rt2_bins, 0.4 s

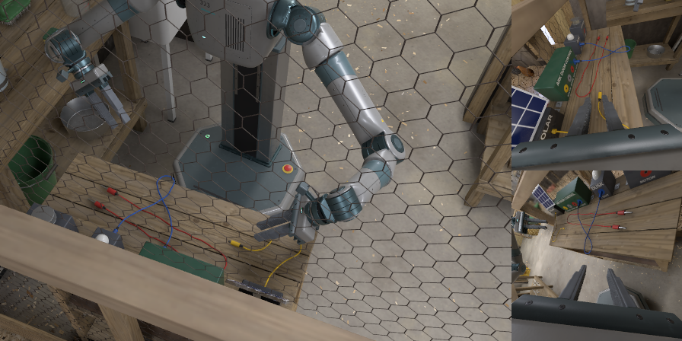R 490 -159 123, 19 68 -71, 15 -73 -66, 50. L 624 374 103, 25 -69 -68, -96 -26 -8, 27. Base. Camera 1311 635 1388, -54 -23 -81, -43 90 4

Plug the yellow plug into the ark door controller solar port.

0 121 121 129 129 130 129 156 136 111 103 132 141 101 201 128 128 128
